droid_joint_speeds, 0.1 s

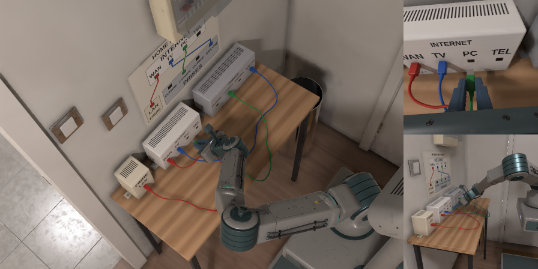R joints -63 70 -67 125 146 49 85, 625 98 65, 76 3 -65, 4 -100 0, 14. Torso joints 516. Base. Camera 4 608 1574, 37 -32 -87, -77 -63 -10

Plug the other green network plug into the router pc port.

[0.04, 0.02, 0.03, -0.11, -0.01, -0.12, 0.06, 1.00, 0.000, 0.000, 0.000, 0.00]
